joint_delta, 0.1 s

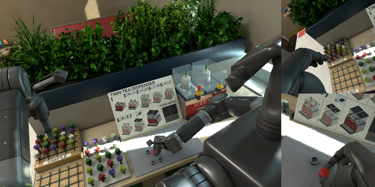R joints 63 7 -99 98 19 -89 127, 421 86 845, 14 27 -95, 92 -39 3, 6, tips 15 33 124, 15 64 125, 7 44 63, -10 41 57, -22 41 51. L joints 10 114 21 94 111 -80 12, 378 464 1313, 0 0 -100, -100 0 0, 96, tips 15 12 123, 21 -106 124, 4 -106 125, -13 -107 122, -28 -104 102. Torso joints 344. Base. Camera -143 393 1670, 74 -36 -56, -51 -85 -13

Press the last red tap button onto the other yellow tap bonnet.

R522524533555531426521494t501515494i502484495m500500500r499500500l500501499 L500500499501499500501500 B500500500
